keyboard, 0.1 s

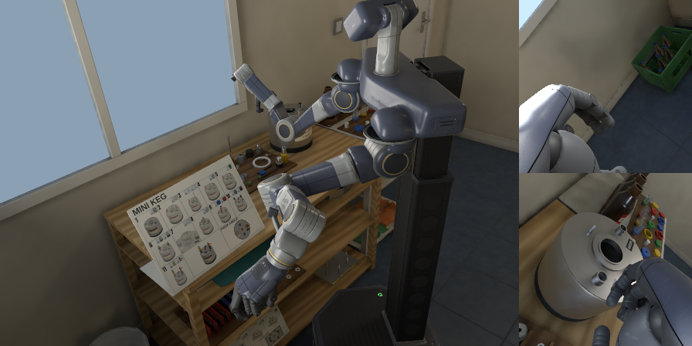R -36 748 1751, 0 100 -1, 72 0 69, 13, tips 17 28 106, 17 67 107, 6 43 74, -10 40 66, -22 39 60. L -66 721 621, 0 100 0, 93 0 37, 45, tips 15 -17 124, 24 -76 126, 7 -77 125, -10 -40 66, -21 -39 60. Base. Camera 979, -4 52 85, 100 8 0

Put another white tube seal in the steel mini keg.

R> a3 f20 s2 e3 L> x1
